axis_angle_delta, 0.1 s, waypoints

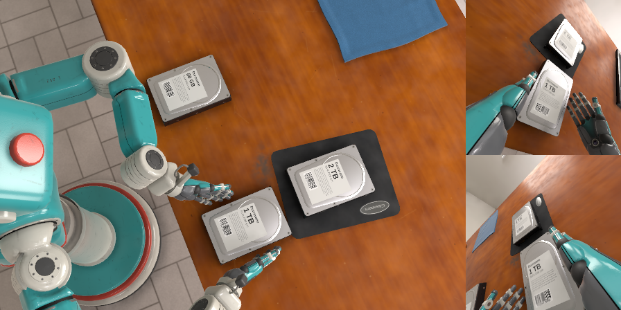R 411 -227 822, 34 92 -16, 72 -37 -59, 19, tips 37 68 49, 17 95 64, 3 101 68, -12 96 64, -26 81 57. L 377 -169 828, 24 -95 -20, -57 -30 76, 19, tips 36 -69 49, 18 -95 64, 3 -101 68, -12 -97 63, -26 -81 56. Camera 353 -287 1729, 10 23 -97, 92 -39 0

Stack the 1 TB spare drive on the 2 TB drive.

right position: -0.2 1.0 -1.2; rotation: -0.23 -0.33 -0.91 0.5; gripper: 1.8; thumb: 0.0 0.0 0.0; index: 0.0 0.1 0.0; middle: 0.0 0.0 0.0; ring: 0.0 -0.1 0.0; little: 0.0 -0.1 0.1
left position: 0.1 -0.9 -1.2; rotation: -0.62 -0.76 -0.21 0.9; gripper: 1.8; thumb: 0.1 0.1 0.0; index: 0.1 0.1 0.1; middle: 0.0 0.0 0.0; ring: 0.0 0.1 0.0; little: 0.0 0.0 0.0
